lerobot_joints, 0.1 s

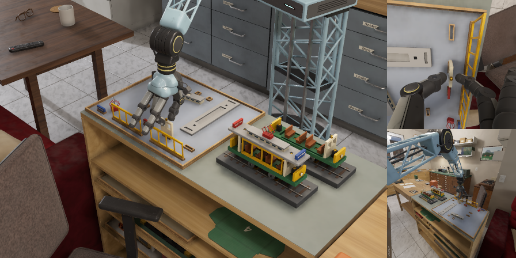R joints -19 60 4 70 -6 46 13, 856 307 947, 7 1 -100, 97 21 7, 18, tips 0 -23 175, 30 123 158, 0 19 178, -30 124 157. Torso joints 632. Camera 1609 1631 1957, -45 -69 -57, -83 56 -2
{"j1.pos": -19.2, "j2.pos": 59.8, "j3.pos": 4.0, "j4.pos": 70.2, "j5.pos": -5.7, "j6.pos": 46.3, "j7.pos": 12.7, "grip.pos": 12, "thumb_x.pos": 0.0, "thumb_y.pos": -23.0, "thumb_z.pos": 175.4, "index_x.pos": 30.3, "index_y.pos": 123.4, "index_z.pos": 158.2, "middle_x.pos": 0.0, "middle_y.pos": 18.8, "middle_z.pos": 177.9, "ring_x.pos": -30.3, "ring_y.pos": 124.4, "ring_z.pos": 157.2, "t1.pos": 631.8}

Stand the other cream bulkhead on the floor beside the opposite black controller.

{"j1.pos": -19.2, "j2.pos": 60.2, "j3.pos": 3.9, "j4.pos": 70.1, "j5.pos": -5.8, "j6.pos": 45.9, "j7.pos": 12.6, "grip.pos": 7, "thumb_x.pos": 0.0, "thumb_y.pos": -19.0, "thumb_z.pos": 175.4, "index_x.pos": 30.3, "index_y.pos": 124.5, "index_z.pos": 157.5, "middle_x.pos": 0.0, "middle_y.pos": 13.8, "middle_z.pos": 177.9, "ring_x.pos": -30.3, "ring_y.pos": 124.6, "ring_z.pos": 157.6, "t1.pos": 631.8}
